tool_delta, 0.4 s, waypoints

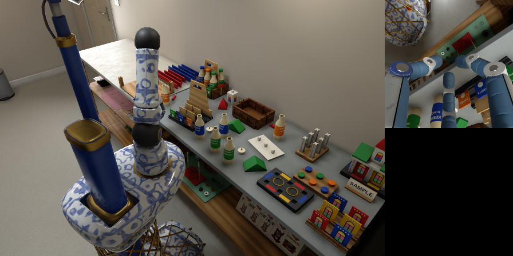R -228 829 1201, 0 100 0, 51 0 86, 22, tips 0 -19 147, 16 10 146, -16 9 147. Base. Camera 947, -2 60 80, 100 4 0

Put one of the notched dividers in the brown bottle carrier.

R501501500500499500501t500500500i500500500m499501500 B561532444
